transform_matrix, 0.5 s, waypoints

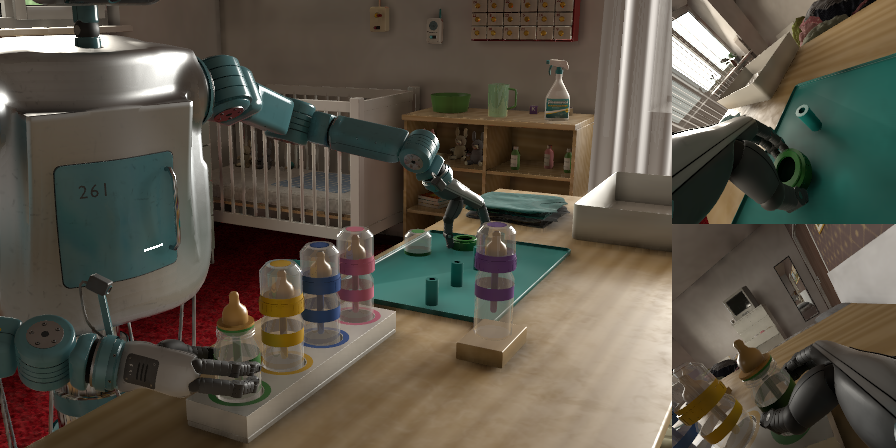R 507 -50 874, 6 96 -26, 100 -6 0, 48, tips 15 13 125, 21 75 125, 4 76 125. L 242 732 821, 0 0 -100, -36 -93 0, 53, tips 15 -12 124, 21 -80 125, 4 -80 125. Base. Camera 1260 -578 1291, -71 66 -25, 68 73 -1
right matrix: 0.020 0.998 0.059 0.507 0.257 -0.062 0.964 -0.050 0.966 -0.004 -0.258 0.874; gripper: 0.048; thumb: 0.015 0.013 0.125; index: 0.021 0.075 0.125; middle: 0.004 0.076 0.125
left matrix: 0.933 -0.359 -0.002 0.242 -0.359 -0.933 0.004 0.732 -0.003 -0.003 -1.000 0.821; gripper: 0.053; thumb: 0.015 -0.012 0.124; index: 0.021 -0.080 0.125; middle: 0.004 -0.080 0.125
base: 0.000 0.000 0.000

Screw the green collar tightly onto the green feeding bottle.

right matrix: 0.019 0.998 0.059 0.507 0.256 -0.062 0.965 -0.050 0.967 -0.003 -0.257 0.874; gripper: 0.034; thumb: 0.018 0.054 0.112; index: 0.020 0.049 0.118; middle: 0.005 0.061 0.121
left matrix: 0.933 -0.359 -0.002 0.245 -0.359 -0.933 0.004 0.725 -0.003 -0.003 -1.000 0.856; gripper: 0.036; thumb: 0.017 -0.043 0.117; index: 0.020 -0.060 0.121; middle: 0.004 -0.067 0.122
